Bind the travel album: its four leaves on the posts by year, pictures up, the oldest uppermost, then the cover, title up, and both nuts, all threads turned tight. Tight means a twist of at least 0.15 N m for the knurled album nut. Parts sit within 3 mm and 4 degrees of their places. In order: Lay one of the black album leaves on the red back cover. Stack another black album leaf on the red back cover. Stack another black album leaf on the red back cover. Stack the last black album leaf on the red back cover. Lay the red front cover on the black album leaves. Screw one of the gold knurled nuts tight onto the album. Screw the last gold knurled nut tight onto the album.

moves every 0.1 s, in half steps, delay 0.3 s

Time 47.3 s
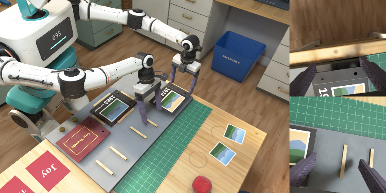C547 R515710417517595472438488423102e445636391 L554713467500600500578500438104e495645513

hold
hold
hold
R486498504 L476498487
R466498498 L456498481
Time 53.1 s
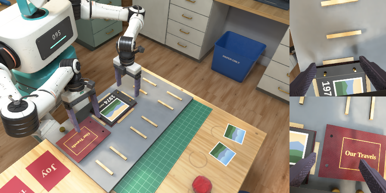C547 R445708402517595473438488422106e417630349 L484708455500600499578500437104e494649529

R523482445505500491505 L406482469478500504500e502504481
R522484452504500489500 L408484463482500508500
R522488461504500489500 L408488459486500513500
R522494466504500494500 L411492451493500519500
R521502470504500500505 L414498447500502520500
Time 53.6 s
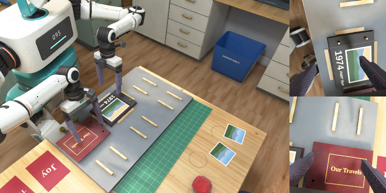C547 R451703387520596478438495422113e399629338 L462701449500598481578489439104e494649528

R518508476508500507500 L417506444507502519500
R514510483512500512500 L419512440510502517500
R511514486515500517500e508498503 L424514436509502514500
R510516489515502522504 L427514433506502513500
R506512495515502522500 L430512431503502512500
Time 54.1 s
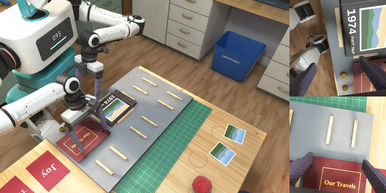C547 R456702379523596483438501422118e390630335 L440699437487596477579496439104e493653508

R504510498514500520500 L437510430502500510500
R500504500510500513500 L451504441499500507500
R497502499507500506500 L468502460495500504500
R498500501503500503500 L485500478
R500500500
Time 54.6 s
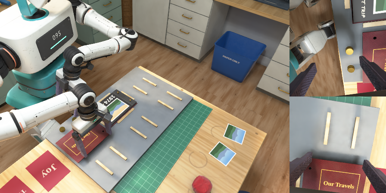C547 R458706376503600497437500422122e394631336 L419703417474595485577512438104e484656483

hold
hold
hold
hold
R500512500 L500510500
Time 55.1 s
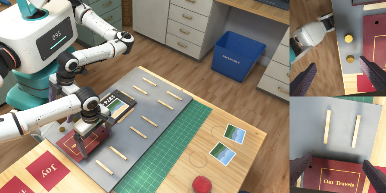C547 R458706376500600500437500422122e395631337 L414703411472595483577512438104e481656478

R500522500 L500522500
R500532500 L500534500
R500538500 L500538500
R500536500 L500534500
R500528500 L501528502
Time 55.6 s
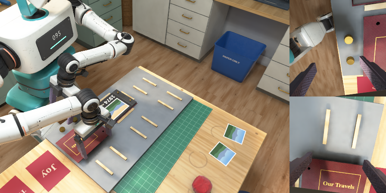C547 R458709376500600500437500422122e395632337 L414706411472594483577512438104e481657479

R500518500 L501520502
R500512500 L500512500
R499506503 L503506497
R496502506 L506502495
R493500508501500502500 L511500490499498498500
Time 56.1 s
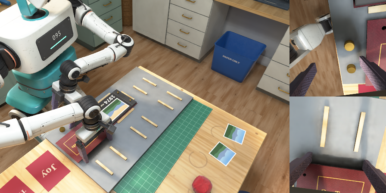C547 R458717376500600500437500422122e395636337 L414714412472594483577512438104e480661480

R491500509 L515500489
R492498506503500503500 L512498492
R492496506503500503500 L510494493497498497500
R492488506 L510486493
R493480508 L508478494
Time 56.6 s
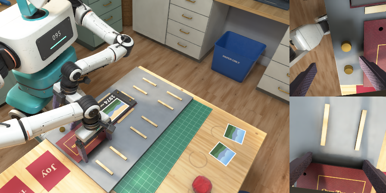C547 R457717377500600500437500422122e396636337 L415714410472595483577512438103e480661480

R492474506 L508470494
R492472506 L508468494
R492476506 L510474493
R492486506 L510484493
R492494506 L510492493
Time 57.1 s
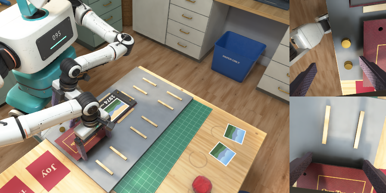C547 R457713377500600501437500422122e395635336 L415710410472594483577512438103e481659480

hold
hold
hold
R501502522e516492506 L518498509
R511502539 L530500526
R525502559 L541500545
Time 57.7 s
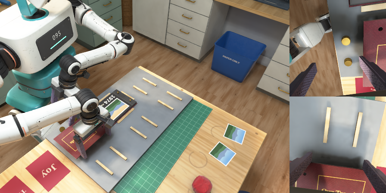C547 R457709377500600501437500422122e394633336 L416707410472594483577512438102e481657479

R531504572 L549500559
R537502580 L553500566
R538502582 L554500570
R539502583 L554500570
R538502582 L554500570
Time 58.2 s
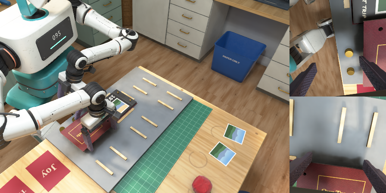C547 R462709385500600500437500422122e405632341 L420707419472594483577512438102e486658490

R537502580 L553500566
R532502573e552496551 L547500560
R522502558e539494541 L540500543
R512502541e527504529 L530498526
R502502523 L518498509
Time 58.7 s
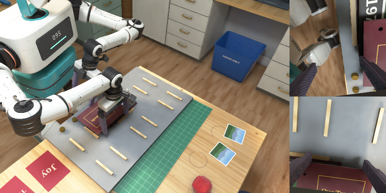C547 R475710407499600500437500422122e423633354 L434707440472594482577511437103e493658514

L511498499498498496500
hold
R493500508
R493500510 L511500495
R500500515 L517500503
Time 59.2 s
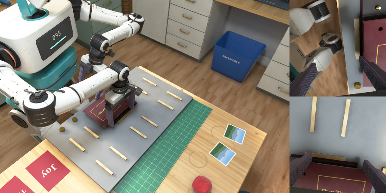C547 R480710415500600500437500422122e429633360 L438707448472594483577512438103e493657525

R507500525 L523498511
R511500533 L528498518
R513502534 L529500520
R509504529 L526502514
R504506522 L521504508
R499510516 L514508502
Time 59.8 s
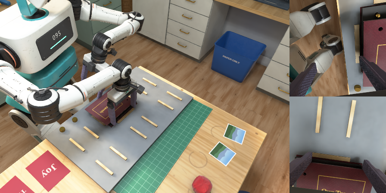C547 R482710417500600501437500422122e432633364 L440707451472594483577512437102e492657529

R496512511 L512510497
R493514508 L510512493
R493514508 L507512492
R493510508
hold
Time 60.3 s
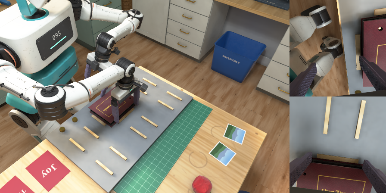C547 R485712422500600500437500422122e434635367 L444709455472594483577512437103e491658535

hold
L510500493
R493502508
R493506508 L508504494
R493508508502498504500 L506506495
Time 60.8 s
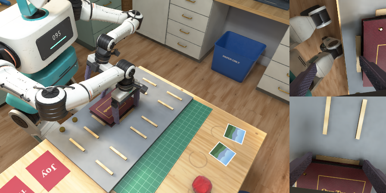C547 R485714422500600500437500422122e434635367 L444711455472594483577512438103e491658535

R497506503501498502500 L502502499499498498500
R502502499500500500500 L497500503500498500500
R503500497 L495498504
R505500496500500500500 L494500505500500500500
hold
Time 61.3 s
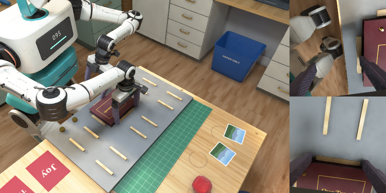C547 R486715422500600500438500422122e435636368 L443712455472594483577512438103e491659535

R502500499
hold
hold
R498474501500498500500 L501484502
R495452498499494498489 L509468505501500497500
R478460490499478494500 L535466519501500488500
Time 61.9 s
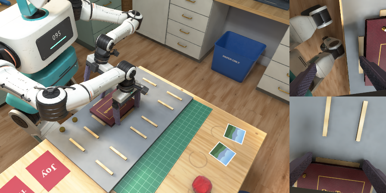C547 R486715421500600500438500422122e435636368 L443712456472594483578512438104e491659536

R458482482499462489476 L564474534500498480500
R448492478498452481500 L581476542502498477500
R445492477495450476466 L585476545503498474500
R444492475494450477500 L587476546503498474500
R445494477492450484487 L587476546502498475500
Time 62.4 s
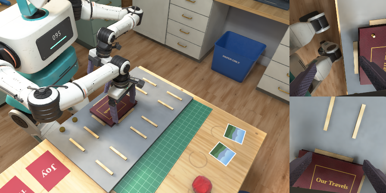C547 R483708420503600500447502415122e430632362 L448706459477596483578508438104e491654540

R446498479489450494500e455484466 L587476546502498475500
R446502479487450506487 L587476546503498474500
R445504477491450518500 L587474546503498474500
R445506477492450526487 L587474546503498474500
R445508477494450525500 L585476546503498474500
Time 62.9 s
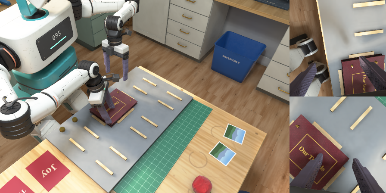C547 R467706413522598501497501400072e415629348 L473699472502599485579489440104e487646555

R448508478495452522494 L582478544502498475500
R458504482497462517500 L564482534502498479500
R473502488500474509500 L544488524502498486500
R487500495499488503500 L523494511
R495500498500496500500
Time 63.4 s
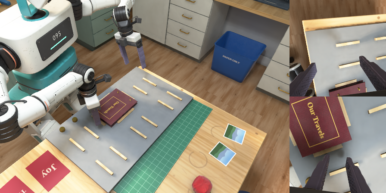C547 R452707406504600500543499410040e409628344 L497692485526596487575472441104e479642568

hold
L500500500
B498500500
B490500500
B476500500
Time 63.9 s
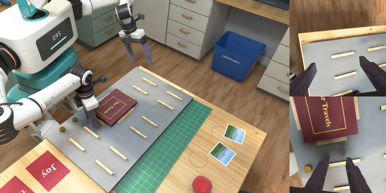C547 R448708405500600500554500416040e407629343 L502691488532594488574468441104e477641570

L496498502499500498500 B461500500
B454500500
B456500500
B466500500
B482500500
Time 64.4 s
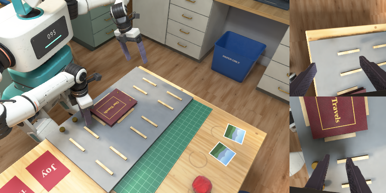C547 R440708409500600500554501416040e399629346 L494691492532594488574468441104e469641574

hold
hold
hold
hold
hold
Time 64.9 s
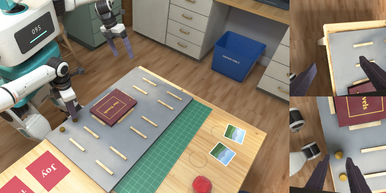C547 R425707415500600500554500416040e385629352 L480690498533594488574467441104e455641580

hold
R500516500
R498530501
R498536501
R500534500
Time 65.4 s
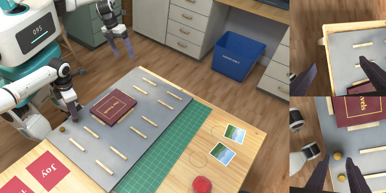C547 R427708414500600500554500416040e386629352 L481691498532594488574467441104e455641580

R500528500
R500522500
R500512500
R500504500
hold
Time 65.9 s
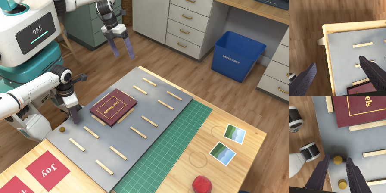C547 R426715415500600500554500416040e387633352 L481691498532594488574467441104e455641580

R500500500500500500460
hold
hold
hold
hold
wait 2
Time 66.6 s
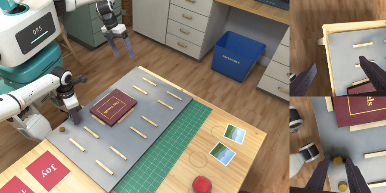C547 R426718415500600500554500416027e387634353 L481691498532594488574467441104e455641580

hold
R500480500
R503460503
R516456515499500498500
R533464529500500496500
R553476544500502487500
R565486554502502477500e539488528
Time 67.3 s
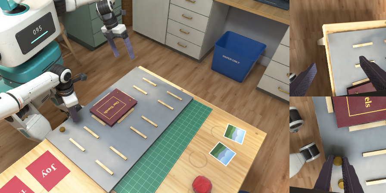C547 R427713415500600500554500416021e386632352 L481691498532594488574467441104e455641580

R569490558504502470500
R571490558506502471500
R572492559507502477500
R572496559507502486500
R569500558504502500500
